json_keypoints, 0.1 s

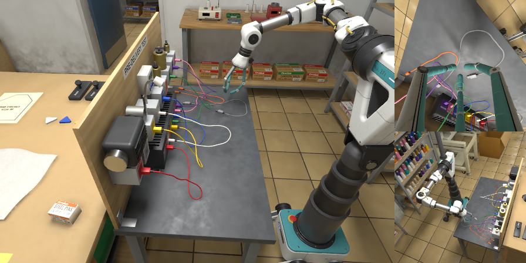R 441 -499 86, 29 5 -96, -19 98 0, 24, tips 0 -18 199, 16 9 200, -16 9 199. Base. Camera 561 629 740, 3 -77 -64, -100 -4 1
{"arm": {"points": [406.6, -505.5, 200.5, 445.0, -520.6, 85.7, 436.8, -477.9, 85.6], "thumb": [0.0, -18.3, 199.3], "index": [15.8, 8.9, 199.6], "middle": [-15.7, 8.9, 199.2]}, "base": [0.0, 0.0, 0.000]}

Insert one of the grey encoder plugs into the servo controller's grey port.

{"arm": {"points": [430.7, -500.2, 180.4, 466.3, -518.8, 64.9, 459.4, -472.0, 64.9], "thumb": [0.0, -20.5, 199.3], "index": [17.4, 9.7, 199.6], "middle": [-17.3, 9.8, 199.2]}}
